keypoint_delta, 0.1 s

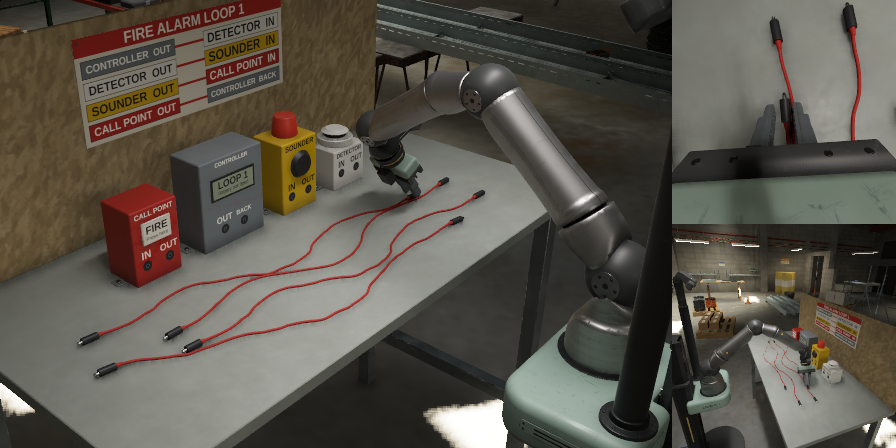R 177 830 1738, 42 82 38, 67 0 -74, 21. Camera 857, 0 47 88, 100 0 0

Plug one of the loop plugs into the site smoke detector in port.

R495504506
